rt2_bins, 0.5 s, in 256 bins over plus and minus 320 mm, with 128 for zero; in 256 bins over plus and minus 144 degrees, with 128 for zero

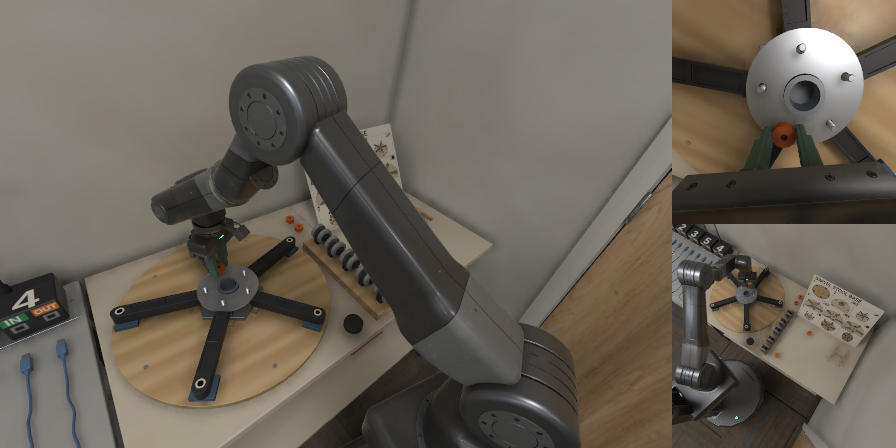R 608 298 67, 0 0 -100, -73 68 0, 29. Base. Camera 14 311 641, 69 -39 -61, -43 -90 9

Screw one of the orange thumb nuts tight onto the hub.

0 128 128 127 128 128 147 154 128 128 128
